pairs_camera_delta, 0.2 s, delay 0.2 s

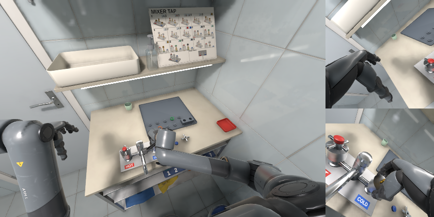R -48 195 660, -2 72 69, -41 -63 65, 44, tips 17 14 124, 26 75 125, 6 75 125, -13 40 66. L -368 131 461, 0 73 68, 26 65 -71, 96, tips 17 13 122, 29 -106 123, 6 -107 125, -18 -107 121. Base. Camera 681, 0 -73 -68

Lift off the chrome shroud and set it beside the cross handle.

R: position x=+0 y=-3 z=-4 grip=-17 thumb thumb_x=+4 thumb_y=+40 thumb_z=-12 index index_x=-2 index_y=-21 index_z=-5 middle middle_x=+0 middle_y=-21 middle_z=-7 ring ring_x=+0 ring_y=+0 ring_z=-4 | L: position x=+0 y=+0 z=+0 | base forward=+0 left=+0 turn_left=+0.0
